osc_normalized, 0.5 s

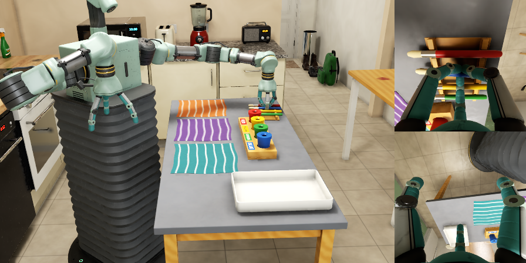R 342 -248 252, 0 0 -100, 0 100 0, 142, tips 0 -82 147, 71 41 147, -71 41 147. L 441 659 28, 0 1 -100, 47 88 1, 8, tips 0 11 144, 7 0 143, -16 -9 147. Base. Camera 1314 -1033 739, -56 72 -41, 80 60 -3

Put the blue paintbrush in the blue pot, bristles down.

[0.000, 0.000, 0.000, 0.000, 0.000, 0.000, -1.00, 0.000, 0.000, 0.000, 0.000, 0.000, 0.000, 0.000, 0.000, 0.000, 0.001, 0.002, 0.077, 0.000, 0.000, 0.000, 1.00, 0.000, 0.000, 0.000, -0.005, -0.010, 0.004, -0.007, 0.001, 0.001, 0.000, 0.000, 0.000]
